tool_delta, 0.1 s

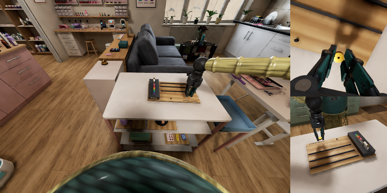R 333 501 541, 0 100 -1, 100 0 -6, 22. Camera 578, 0 70 71, 100 0 0

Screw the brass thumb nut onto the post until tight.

R522466484500500500496
